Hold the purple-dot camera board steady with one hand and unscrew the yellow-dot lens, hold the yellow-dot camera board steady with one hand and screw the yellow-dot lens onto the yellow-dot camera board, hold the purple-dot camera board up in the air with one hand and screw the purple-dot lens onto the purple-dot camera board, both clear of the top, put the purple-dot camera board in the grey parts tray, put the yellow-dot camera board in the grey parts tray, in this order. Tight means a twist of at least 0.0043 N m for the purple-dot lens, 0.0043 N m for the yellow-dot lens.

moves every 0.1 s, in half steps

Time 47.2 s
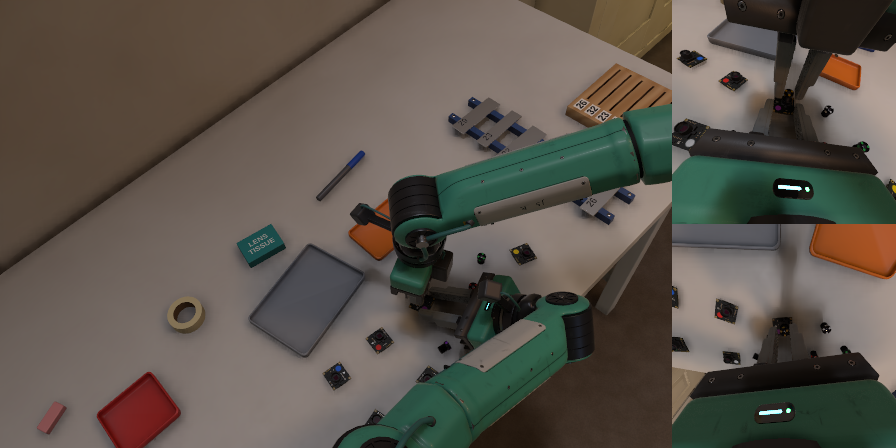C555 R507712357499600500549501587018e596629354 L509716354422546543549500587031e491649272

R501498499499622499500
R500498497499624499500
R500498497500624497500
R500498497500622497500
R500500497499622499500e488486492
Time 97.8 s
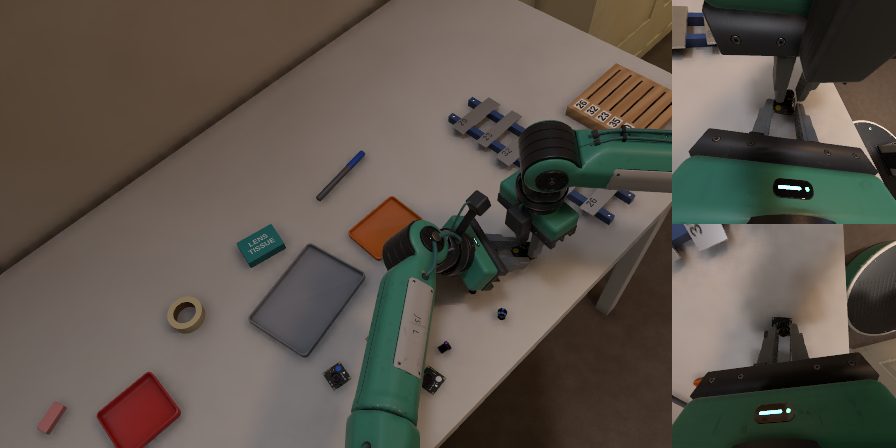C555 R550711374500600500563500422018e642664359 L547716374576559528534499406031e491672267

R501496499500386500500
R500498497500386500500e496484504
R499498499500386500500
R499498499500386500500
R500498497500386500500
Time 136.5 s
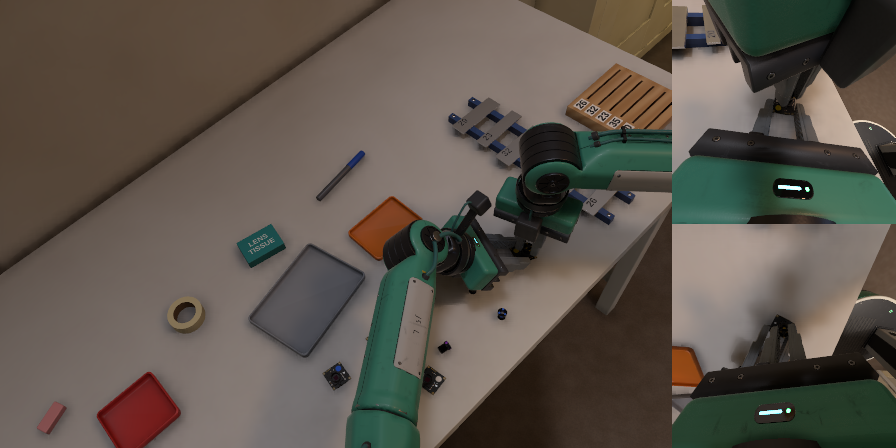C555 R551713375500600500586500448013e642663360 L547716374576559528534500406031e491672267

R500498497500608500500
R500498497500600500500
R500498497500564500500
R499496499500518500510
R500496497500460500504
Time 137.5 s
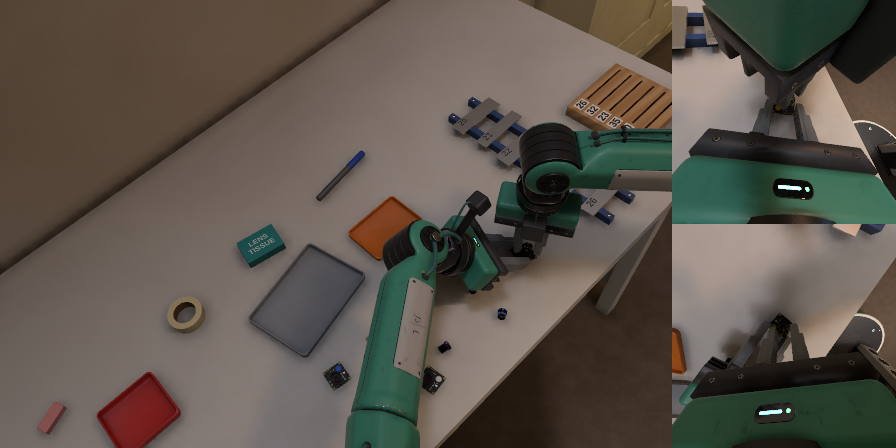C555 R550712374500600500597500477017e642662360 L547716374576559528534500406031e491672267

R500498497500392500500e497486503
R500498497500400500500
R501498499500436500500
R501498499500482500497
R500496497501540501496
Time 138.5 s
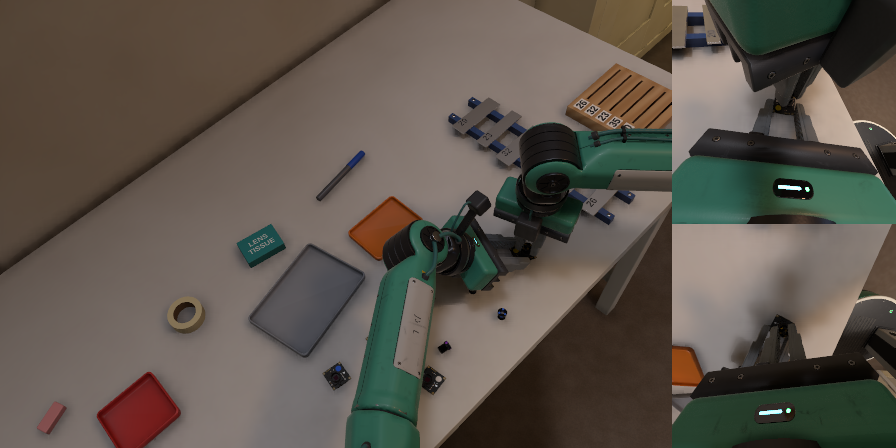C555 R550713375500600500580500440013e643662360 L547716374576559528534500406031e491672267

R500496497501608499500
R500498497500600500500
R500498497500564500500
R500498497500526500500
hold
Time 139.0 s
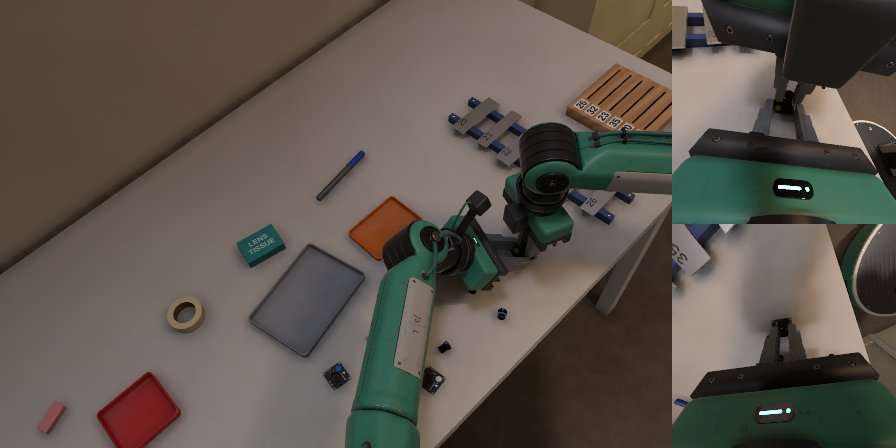C555 R550713374500600500534500406013e642665359 L547716374576559528534500406031e491672267

hold
R500496497500456500510
R500496497500412500504e496482504
R500496497501394501500
R500496497501392501500
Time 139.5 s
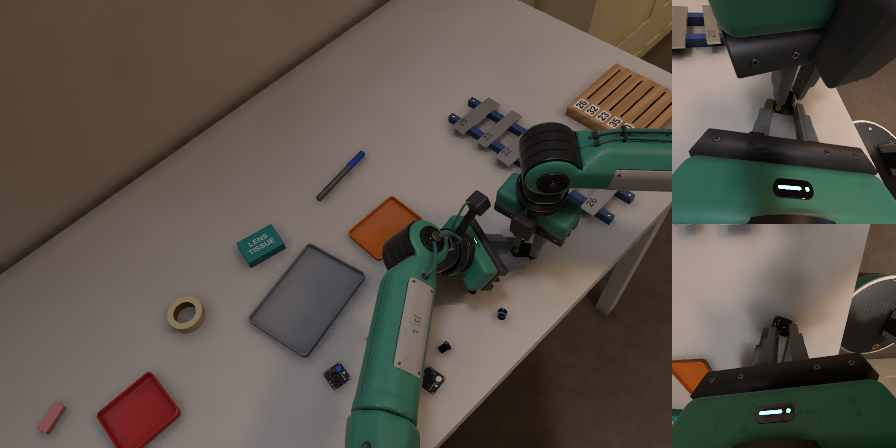C555 R550712374500600500575500434017e642662360 L547716374576559528534499406031e491672267

R501498499500392500500
R500498500500390500500
R500500497500392500500
R500500497500400500500
R500498497500436500500
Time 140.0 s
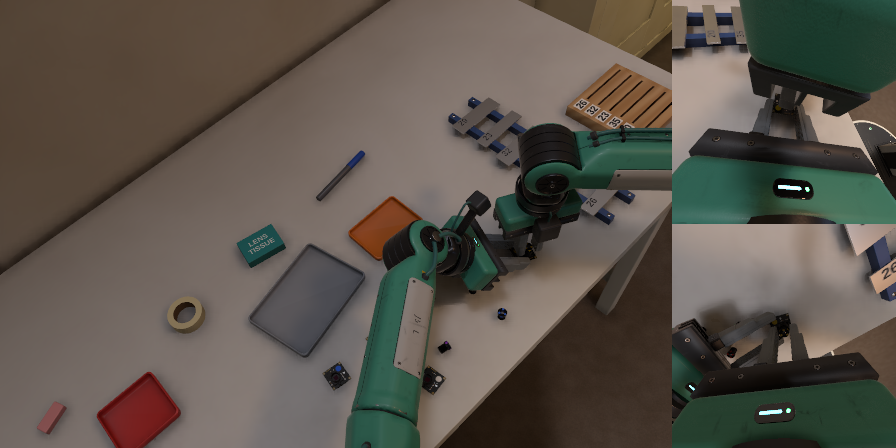C555 R550713375500600500596500530017e642661360 L547716374576559528534499406031e491672267

R500496497500482500497
R500498497500540500496e497498500
R500498497500584500500
R500498497500604500497
R500498497500608500500
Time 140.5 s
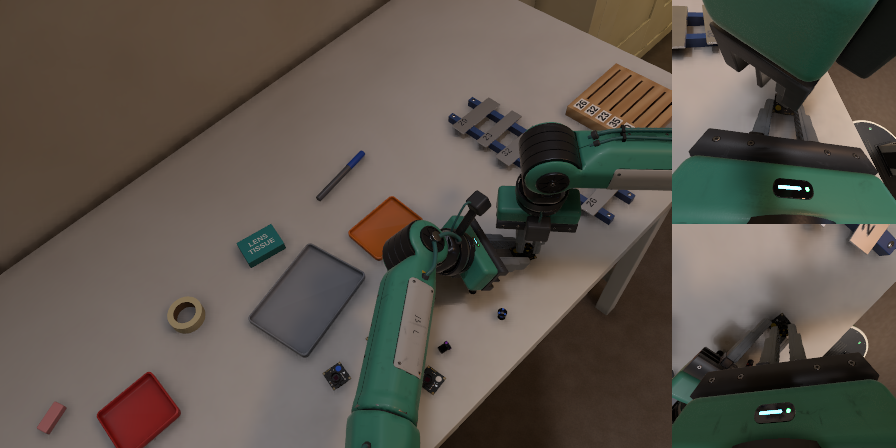C555 R550713375500600500597500475013e642661360 L547716374576559528534500406031e491672267

R500498497501606499496
R500498497501608499509
R500498497500608500500e496508499
R500498497501602501500
R500496497500564500500
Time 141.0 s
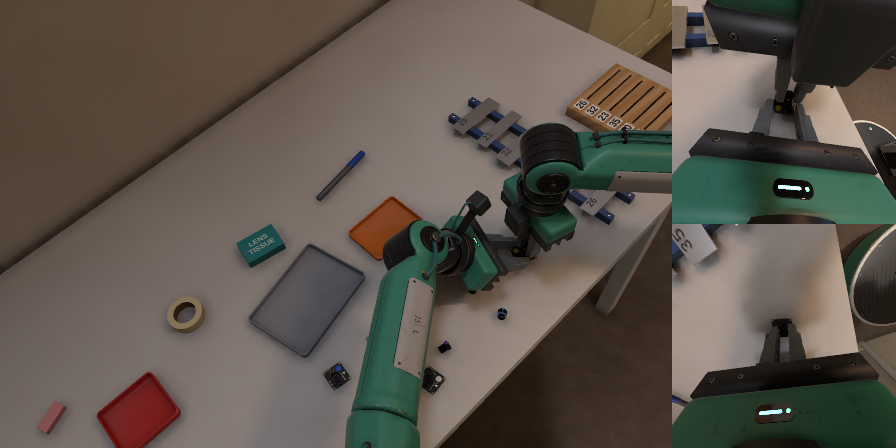C555 R551713375500600500544500410013e643664360 L547716374576559528534500406031e491672267

R500496497500518500510
R499498499500460500504
R500498497500416500497
R500496497500396500500
R500496497501392501500
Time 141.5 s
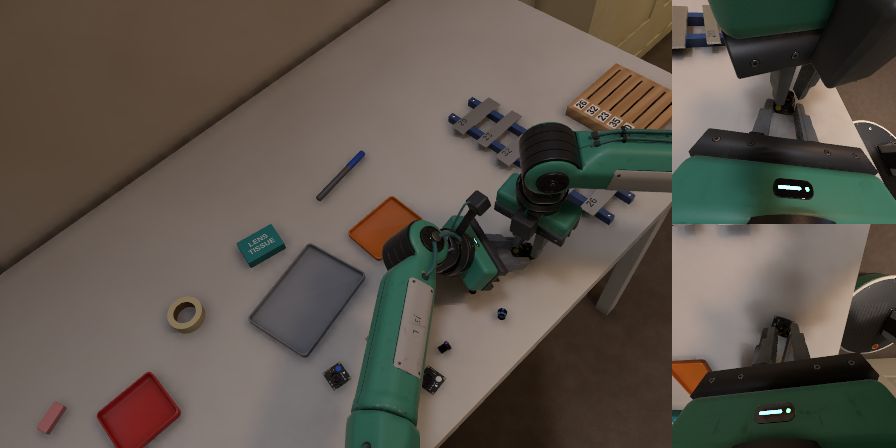C555 R550712375500600500581500441020e642663360 L547716374576559528534499406031e491672267

R500498497501392501497e497488503
R500500497500392500500
R500498497500394500500
R500498497500400500500
R501498499500434500500
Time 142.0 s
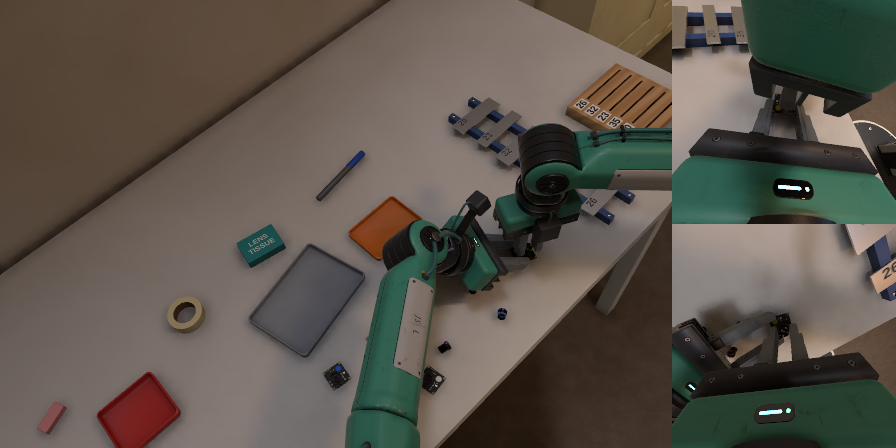C555 R550713374500600500596500530017e642661360 L547716374576559528534499406031e491672267

R501498499500482500497
R500498497500540500496e497500500
R500498497500584500500
R500496497500604500497
R500496497501608499500
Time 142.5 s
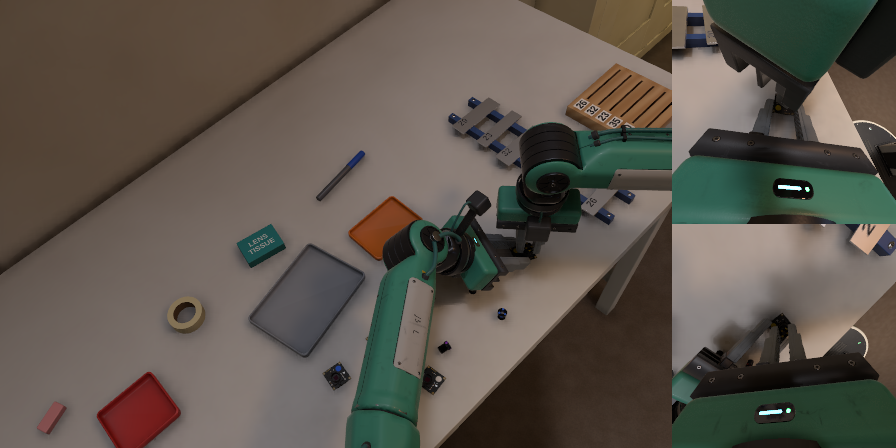C555 R551713375500600500597500476013e643662360 L547716374576559528534500406031e491672267

R500498497501608499496
R499498499500608500509e496506499
R500498497500608500500
R500496497501600499500
R500498497501564499500
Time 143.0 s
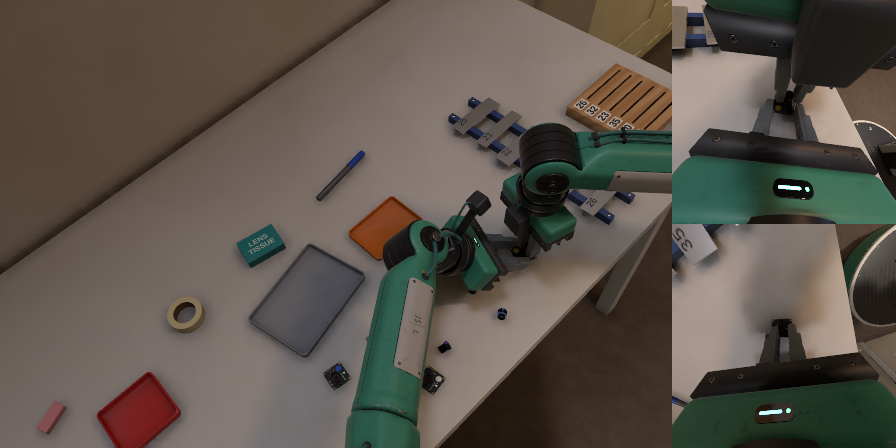C555 R551713375500600500538500408013e642664360 L547716374576559528534500406031e491672267

R500496497500518500510
R500496497501464501504
R500496497501424501497
R500498497500404500500
R500498497500400500500
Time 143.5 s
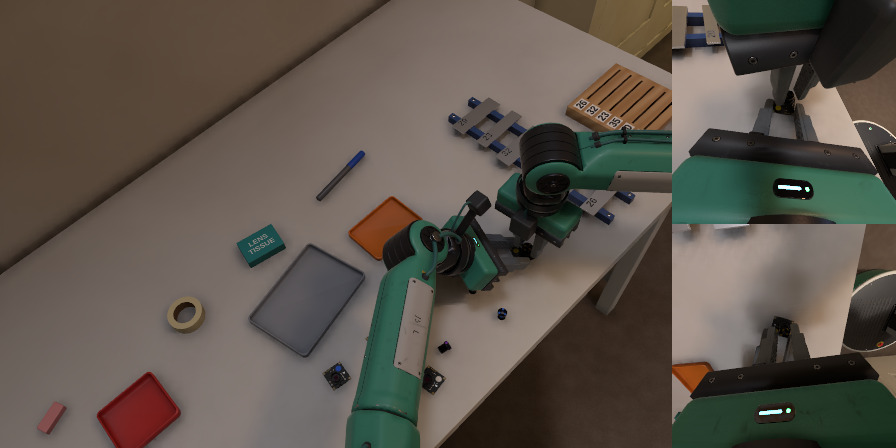C555 R550712374500600500578500438020e642663360 L547716374576559528534499406031e491672267

R500498497500400500497
R500498497500406500500e497486503
R500498497500440500500
R499498499500482500497
R500500497500538500500
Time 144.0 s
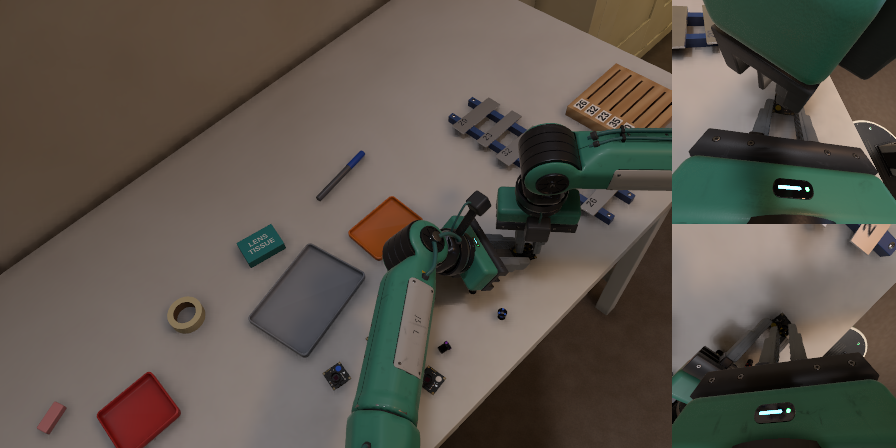C555 R550713375500600500599500483014e642661360 L547716374576559528534499406031e491672266

R500498497500578500497
R500498497500598500500
R500496497500600500500
R500498497501600499496
R500498497501594499509e496506499
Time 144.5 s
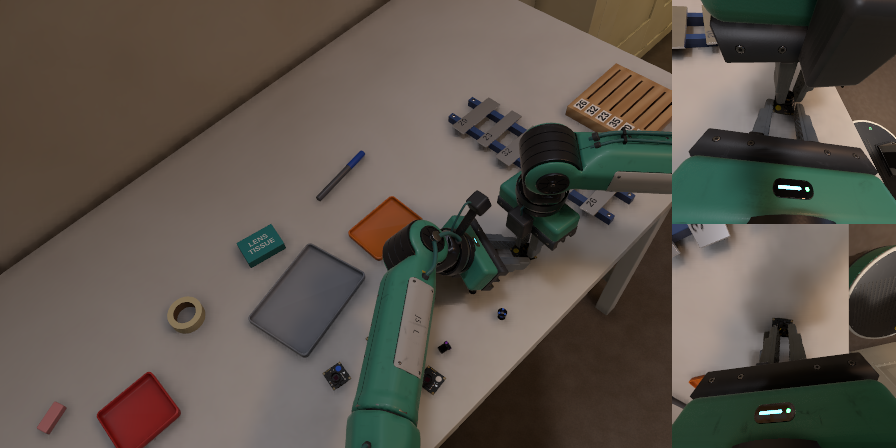C555 R550713374500600500550500414013e642664359 L547716374576559527534500406031e491672267

R500498497500560500500
R500496497500516500510
R500496497500458500504
R499498499500414500500
R499498499500394500500
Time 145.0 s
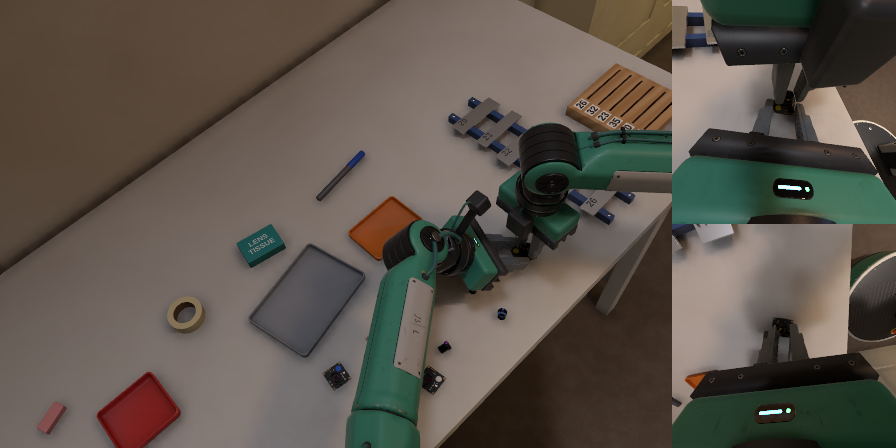C555 R550713375500600500568500427018e642664360 L547716374576559528534500406031e491672267

R500498497500396500500
R501498496500432500500
R501498499500472500497
R501498499501494501496
R500498497501498501500
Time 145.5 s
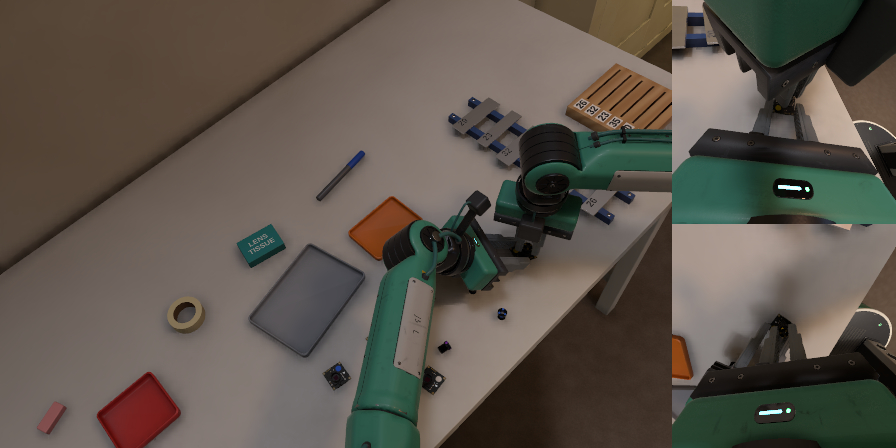C555 R551713375500600501592500461014e642663360 L547716374576559528534499406031e491672267

R500498497500498500497
hold
R500496497500500500496
R500496497500500500509
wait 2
R500498497500546500500e497500500
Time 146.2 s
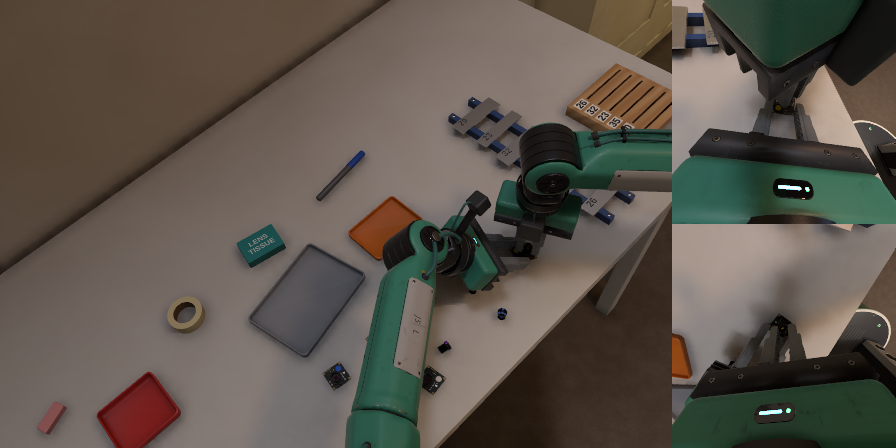C555 R550713375500600500592500462013e642663360 L547716374576559528534499406031e491672267

R500498497500592500500
R500498497500612500509
R500498497501606499500
R500498497501570499500
hold
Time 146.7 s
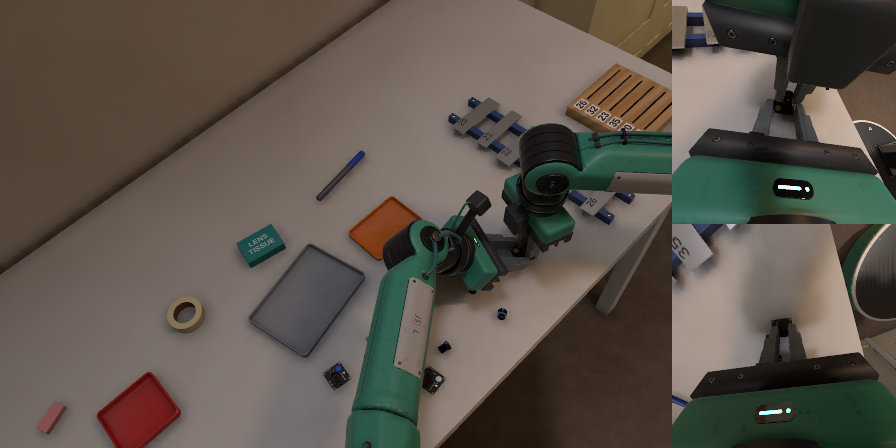C555 R550713374500600500536500407014e642665359 L547716374576559528534500406031e491672267

R500498497500504500500
hold
R500498497500500500510 L500498497500500500510
R500498497500500500504 L500498497500500500509
hold
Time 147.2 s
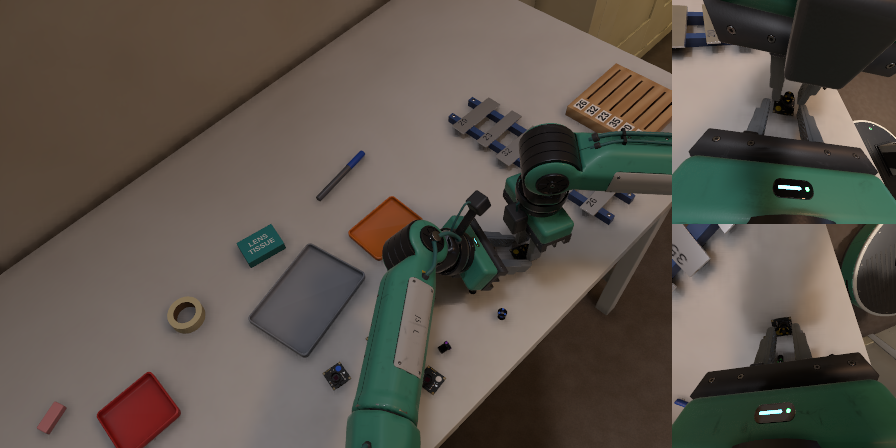C555 R550713374500600500534500406020e642665359 L547716374576559527534499406040e491672267

hold
R500496497
R500490497
R500484497503498503500 L501496496
R500476497512496508500 L501490496
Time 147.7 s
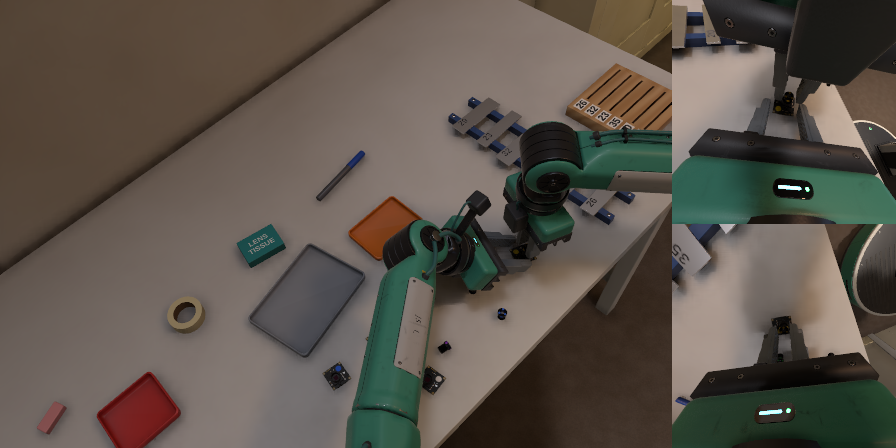C555 R550711374499600501534501406018e642664359 L547716374576559527534499406040e491672267

R500472497521490513509 L498482496500498500500
R497470497537484522500 L493470493499494501500
R496472496550478528500e558490495 L484460488495486506503
R494474492557472532500 L465452479488470513500
R491472489560466532500 L448446468480454520500
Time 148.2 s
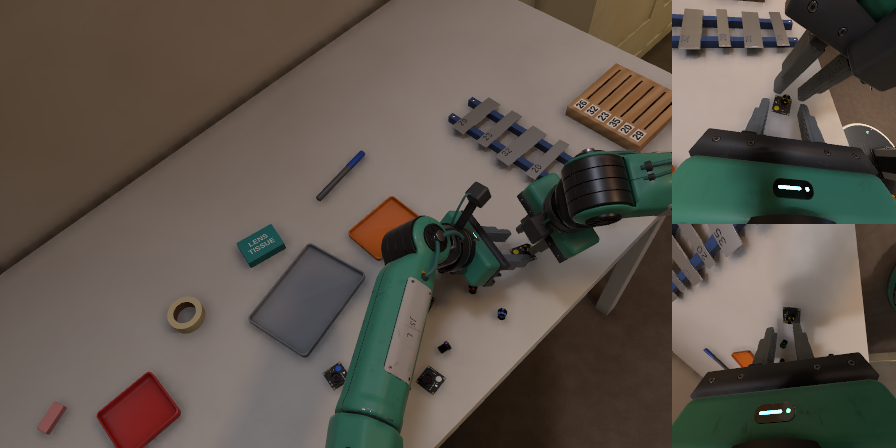C555 R550705374480594529543535417027e655662358 L545710372572562531541498409043e482665263

R488474487558462531500 L434450457477440523500
R485476484558458528500 L428454455480432522500
R483480483557456524500 L425460455483428519500
R483480480555456519500 L427464456487428518500
R480480477552456517500 L425470455491426516500
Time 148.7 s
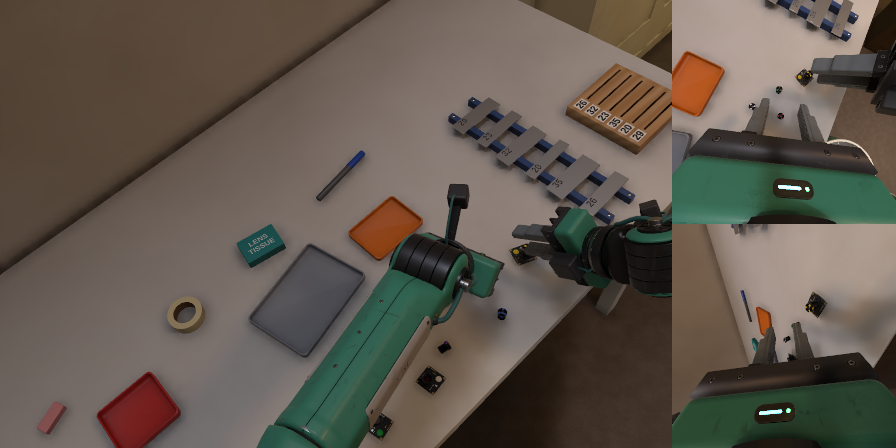C555 R546700371444561556551579466027e670665354 L527698362535579551585497447043e465633252

R477482474552454514500 L426474453495426514500
R473484473552450511500 L422478452501424514500
R471486469554448508500 L421480451507422517500
R470490465554446505500 L419484450512420516500
R468494464554444502500 L418490448519420514500
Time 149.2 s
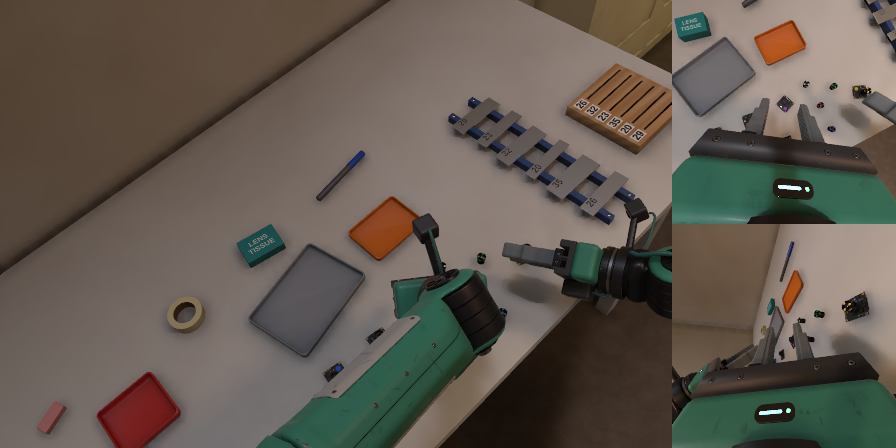C555 R539696363413526543543583535027e678667350 L505692349480579558598511519043e464614247

R467496462554442500500 L419494447526422515500e503498503
R465498458552442498500 L419500444531424517500
R463502457551442494500 L423502445535428518500
R462506456552442490500 L426508448538434518500
R461510457552442487500 L439510454534446516500e505534518
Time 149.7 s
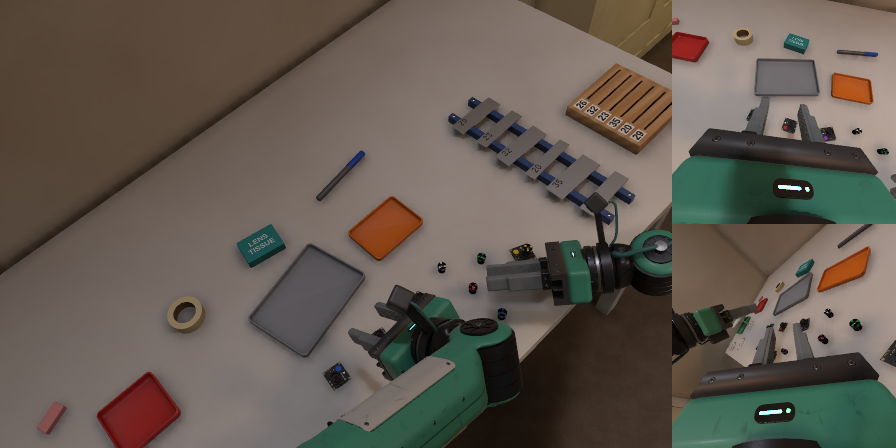C555 R530697352402520503513552584027e674665352 L485692335434556550564507576043e464617248

R460512454550442486500 L458510466525462511500
R460514454550440483500e426450536 L476504479516478509500
R460518454548442479500e413442535 L491502489507490504500
R461522457545446476500e403440531
R461520460543448476500e401448524
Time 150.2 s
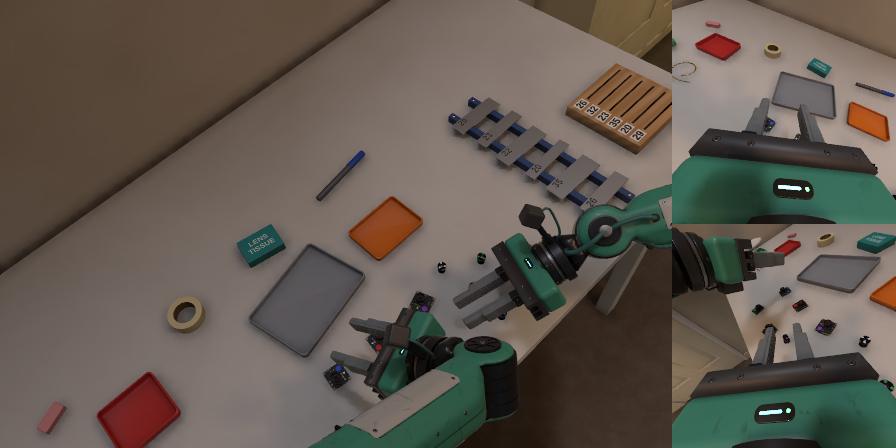C555 R520701342413539469473516595027e655651360 L479693331422545544549499587043e465620250

R468518466536456481500e412462515
R479512476525468487500e434476508
R489506485514480494500e456486504
Re480498501
hold
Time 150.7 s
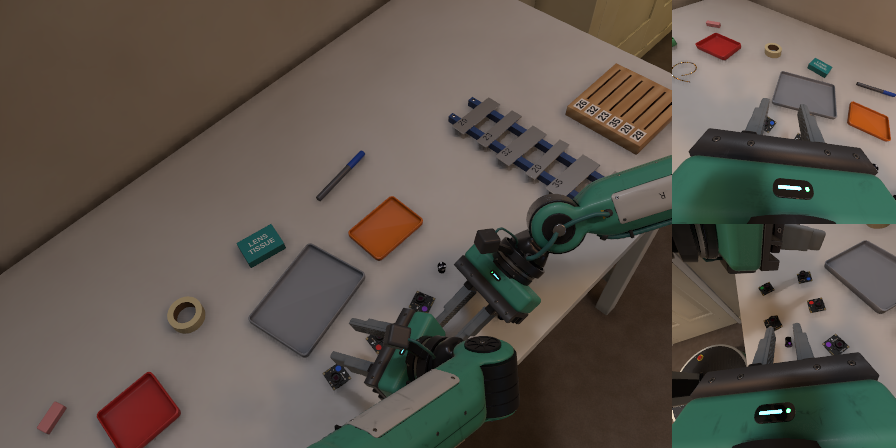C555 R514705336431558457446499584027e641645363 L479693331422546544549500587043e465620250

L500498497
hold
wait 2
L500500497
hold
hold
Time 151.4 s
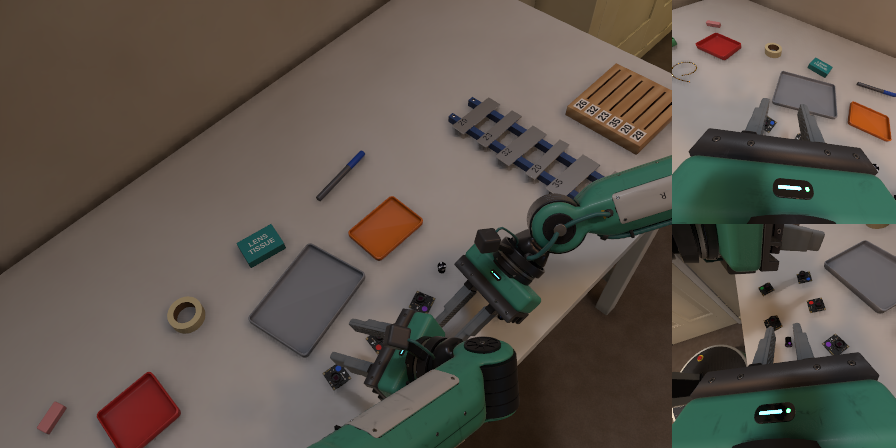C555 R514705336431558457447499585027e641645363 L479693330422546544549500587043e465621250

hold
R500510497500502500500
R499524499
R499536499499504499500
R499538499499504499500
R500532497
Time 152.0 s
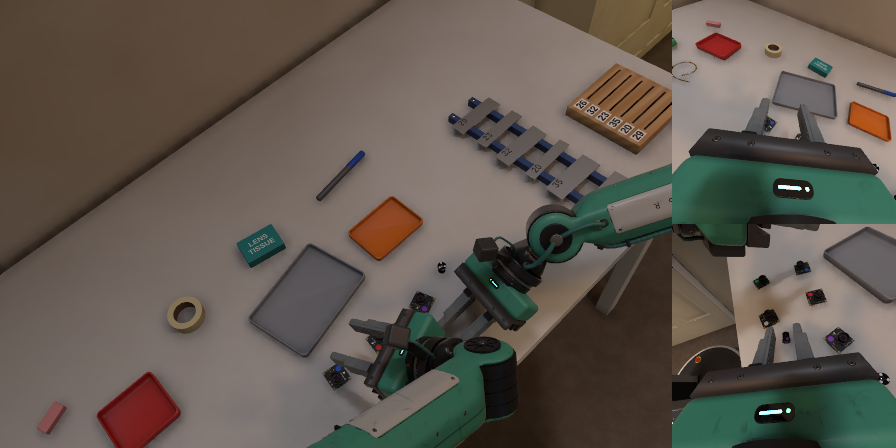C555 R514712337430558458449501586027e640649362 L479694330422546544549500587043e465621250

R500520497
R501512499
R501508499
hold
hold
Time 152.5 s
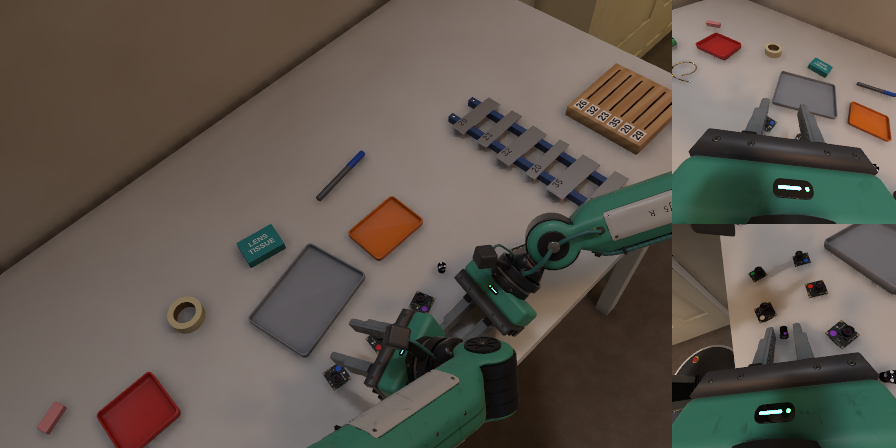C555 R514716337430558458449500586027e640651362 L479693330422546544549500587043e465621250

hold
R498500496
R500500494
hold
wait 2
R500498497500500500484
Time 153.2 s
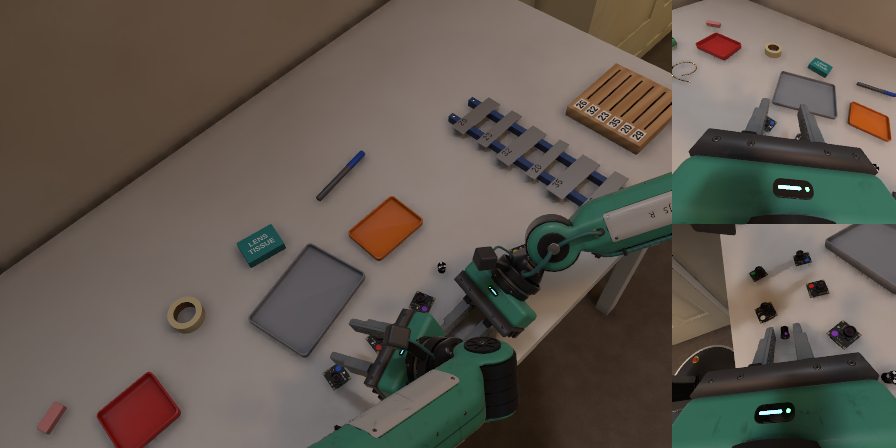C555 R514716336430558458449501586027e640651362 L479693330422546544549500587043e465621250

hold
hold
hold
R501494499
R501488499501500499497
